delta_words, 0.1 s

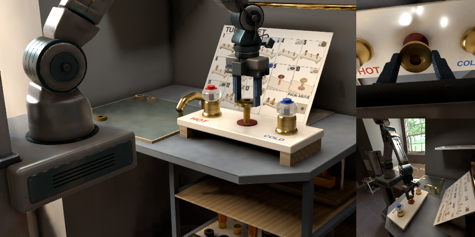R 172 370 1332, 1 100 1, 72 1 -70, 52. Base. Camera 496, -1 30 95, 100 4 0

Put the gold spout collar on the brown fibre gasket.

R down 20 close 10 B500500500
